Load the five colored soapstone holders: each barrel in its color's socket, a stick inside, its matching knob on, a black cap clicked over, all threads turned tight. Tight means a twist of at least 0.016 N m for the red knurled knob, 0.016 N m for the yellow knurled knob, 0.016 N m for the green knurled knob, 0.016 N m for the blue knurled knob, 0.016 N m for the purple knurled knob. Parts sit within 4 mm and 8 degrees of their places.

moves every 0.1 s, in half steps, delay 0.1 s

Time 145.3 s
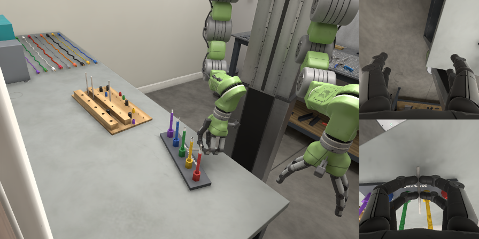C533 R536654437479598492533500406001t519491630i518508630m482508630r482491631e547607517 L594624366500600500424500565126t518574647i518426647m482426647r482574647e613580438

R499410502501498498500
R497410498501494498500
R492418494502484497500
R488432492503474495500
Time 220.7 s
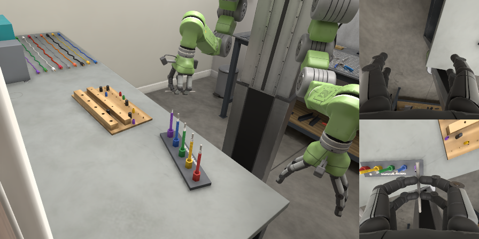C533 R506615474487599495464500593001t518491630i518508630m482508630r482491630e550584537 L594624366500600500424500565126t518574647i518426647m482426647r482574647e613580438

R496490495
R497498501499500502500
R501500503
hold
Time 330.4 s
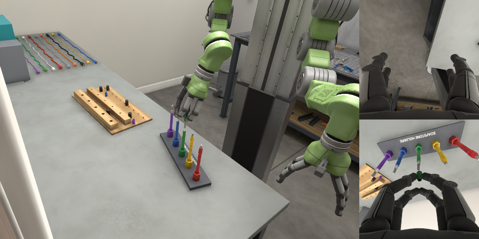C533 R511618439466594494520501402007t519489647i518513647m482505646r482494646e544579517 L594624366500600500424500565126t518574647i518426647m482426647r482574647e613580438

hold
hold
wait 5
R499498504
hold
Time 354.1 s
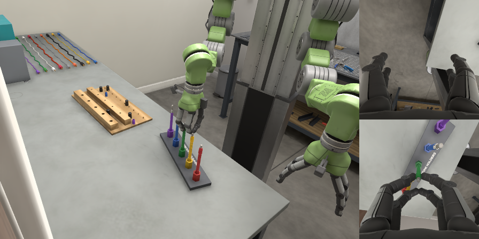C533 R518630437501600500570500572008t519488646i518511647m482505644r482493644e540586510 L594624366500600500424500565126t518574647i518426647m482426647r482574647e614578439

R483498496500616500500i500489495
R481500499500616500500t500508497
R483500503500616500500r500505498
R483498508500616500500e496506495 Le498510496
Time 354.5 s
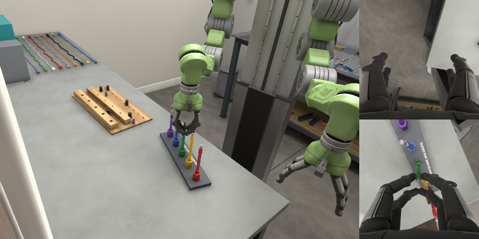C533 R514631436501600500600499492008t519488646i518511646m482505644r482493644e538590506 L594624366500600500424500565126t518574647i518426647m482426647r482574647e614578439

R485498511500618500500
R487500515500618500500e497502505
R489498517500616500500e499498509
R492498519500616500500e500498510
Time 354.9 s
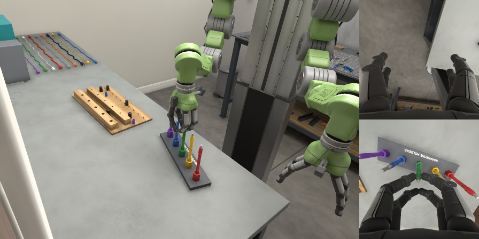C533 R511630438500600500557500418008t519487646i518511646m482505644r482492644e537591507 L594624366500600500424500565126t518574647i518426647m482426647r482574647e613580439

R496500519500616500500e502500511
R501500520500616500500e504500512
R504500519500610500500e505498513
R506498516500598500500t500506497i500492497m500497498r500504498e505498511
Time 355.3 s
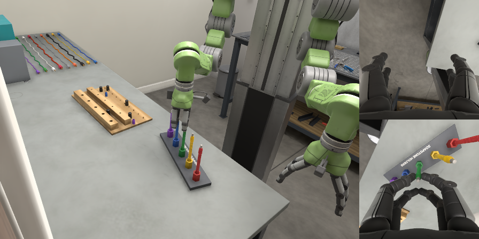C533 R510631441500600500483500401008t519487646i518511646m482505644r482492644e538591510 L594624366500600500424500565126t518574647i518426647m482426647r482574647e613579439

R507498512500576500500t500502499i500497499m500499499r500501499e504500505
R504498508500550500500t500499500i500501500m500501500r500499500e502502504
R503498507500526500500t500499500i500501500m500501500e502502501
Rt500498500i500502500m500502500r500498500
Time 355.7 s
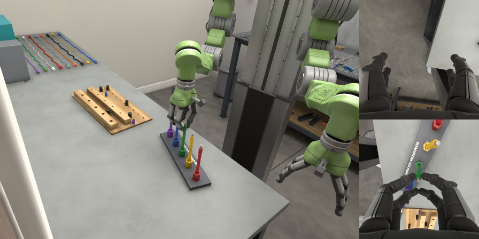C533 R511630443500600500432500427010t519486646i518512647m482506644r482492644e539591512 L594624366500600500424500565126t518574647i518426647m482426647r482574647e613579439

Rt500498500i500502500m500502500r500497500
Rt500496500i500504500m500504500r500496500
Rt500498500m500507501r500495501
Rm500508502r500495502
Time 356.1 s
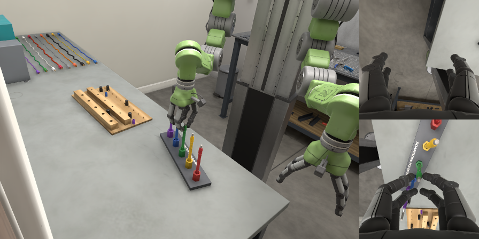C533 R511630444500600500429500429016t519483647i518516647m482509644r482488645e539591512 L594624366500600500424500565126t518574647i518426647m482426647r482574647e613579439

Rm500507502r500496502
R500500500500496500500r500497501
R498500499500480500500m500503501r500498500
R497500498500460500500r500498500
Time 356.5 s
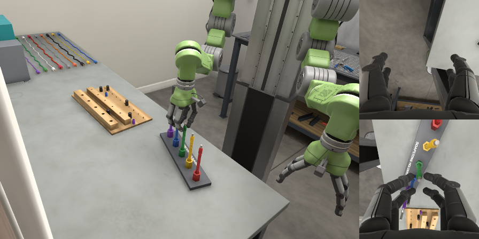C533 R511630443500600500432500427019t519483647i518517647m482516646r482484646e539591512 L594624366500600500424500565126t518574647i518426647m482426647r482574647e613579439

R495498494500430500500
R494498491500406500500
R496498488498392499500
R500500486498386499500
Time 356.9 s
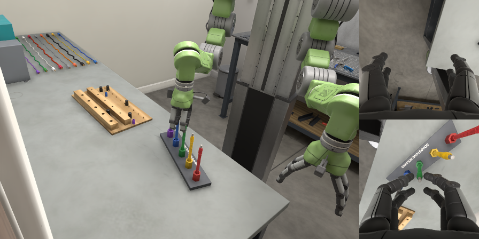C533 R510630441500600500483500402019t519483647i518517647m482517647r482482646e538589510 L594624366500600500424500565126t518574647i518426647m482426647r482574647e613579439

R504500483500384500500
R507498486500382500500
R511498488499382502500
R514498490497384501500
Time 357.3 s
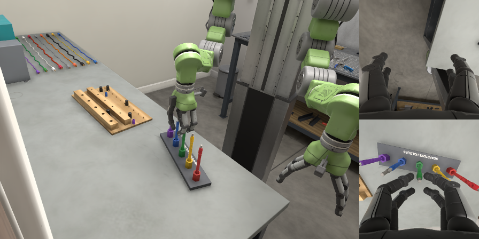C533 R511630437500600500565500424019t519483647i518517647m482517647r482482646e538585508 L594624366500600500424500565126t518574647i518426647m482426647r482574647e613579439

R516498494500384500500
R518498498500384500500
R518500502500384500500e507478507
R517500507498382499500
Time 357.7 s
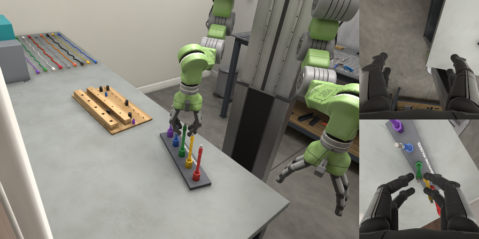C533 R514630436500600500600500491019t519483647i518517647m482517647r482482646e539582508 L594624366500600500424500565126t518574647i518426647m482426647r482574647e613579439

R518498510498382499500
R515498513500384500500
R511498515500384500500
R506500519500384500500
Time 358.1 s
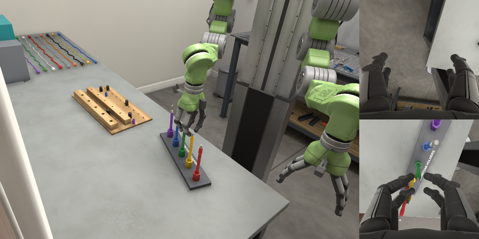C533 R518630437500600500569500572019t519483647i518517647m482517647r482482646e540578510 L594624366500600500424500565126t518574647i518426647m482426647r482574647e613579439

R505500521500384500500
R503498521498384499500e505504518 Le498498499
R498498521498384499500e503510514
R492500519500384500500e502502511
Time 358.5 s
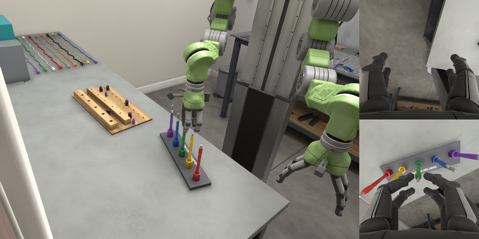C533 R519630441501600500478500598019t519483647i518517647m482517647r482482646e541576514 L594624366500600500424500565126t518574647i518426647m482426647r482574647e613579439

R490500515499390502500e500502507
R491500513500400500500t500503500i500497500m500497500r500502500e500502507
R492500512500424500500t500505500i500494500m500495500r500504500e499508502 Le500498500
R494498505500450500500t500505500m500495500r500504500e498506499
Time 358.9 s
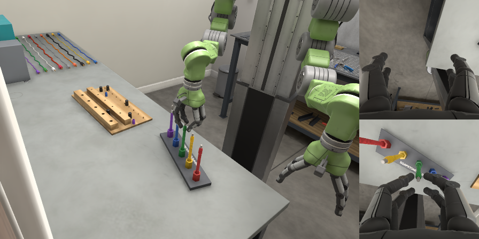C533 R517630444500600500416500553016t519484647i518516647m482516647r482483646e542577517 L594624366500600500424500565126t518574647i518426647m482426647r482574647e613579439

R497498505500474500500t500504500m500496500r500504500
R499498502t500502499i500496498m500497499r500503499
Rt500506497i500490495m500492496r500508497
Rt500506497i500489495m500492496
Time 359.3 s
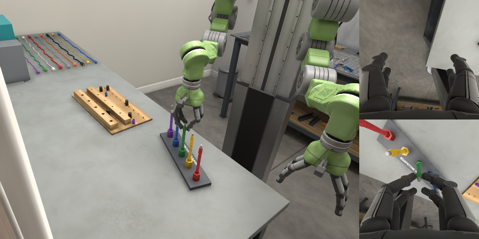C533 R516630445500600500408500539010t519487647i518513647m482512647r482487646e541577517 L594624366500600500424500565126t518574647i518426647m482426647r482574647e613579439

Rt500508497m500492497r500507497
R501498503500504500500t500509497i500488496m500494498r500506498
R503498502500520500500t500509496i500487495m500494498r500506497
R506498499500540500500t500509496i500486494m500493497r500507497
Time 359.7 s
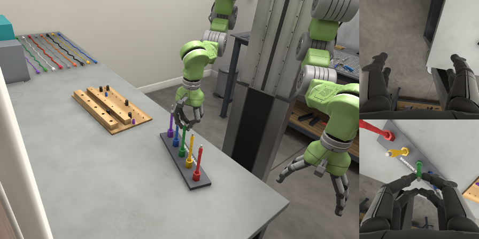C533 R516630444501600500408500540008t519488646i518512646m482505644r482493644e541577517 L594624366500600500424500565126t518574647i518426647m482426647r482574647e614579439

R509500497500566500500t500510496i500485494r500507497
R510500492500590500500i500484493m500492496r500508496
R510498490500604500500t500512495i500482492m500490495r500510495
R508498488500610500500t500514494i500480491m500488494r500512494
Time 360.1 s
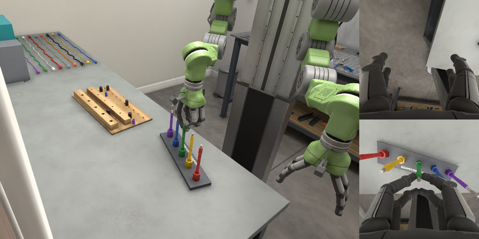C533 R518631443501600500445500583007t519488646i518511646m482505643r482493644e541580516 L594624366500600500424500565126t518574647i518426647m482426647r482574647e614579439

R505500486500610500500t500515493i500479490m500487493r500514493
R500498486500612500500
R497498486500614500500
R495498487500612500500
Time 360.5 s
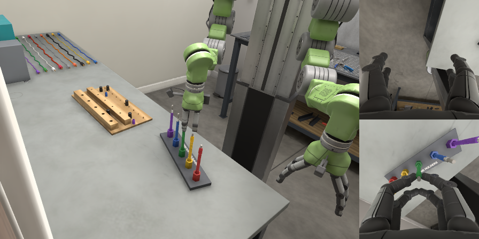C533 R519630439501600500526500597006t519489646i518511646m482504643r482493643e541584512 L594624366500600500424500565126t518574647i518426647m482426647r482574647e613579439

R489500488500612500500
R487500491500612500500
R485498494500612500500
R485498497500612500500
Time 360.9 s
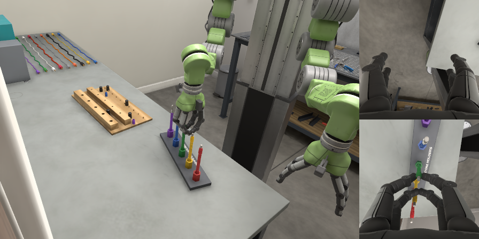C533 R517631436501600500590500544006t519489646i518511646m482504643r482493643e539588508 L594624366500600500424500565126t518574647i518426647m482426647r482574647e614579439

R484498501500612500500
R482498505500612500500
R483498508500612500500
R485500511500612500500e496500502
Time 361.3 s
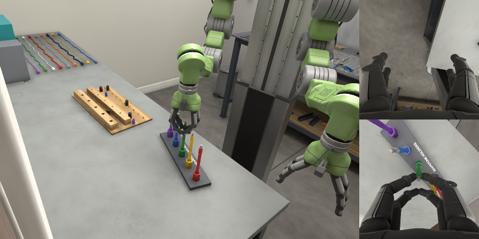C533 R513630436500600500592499462006t519489646i518511646m482504643r482493643e538591506 L594624366500600500424500565126t518574647i518426647m482426647r482574647e614579439

R488500514500610500500e498490506 Le499506497
R490498518500610500500e500494510
R494498520500612500500e500502510
R498498521500612500500e502502511
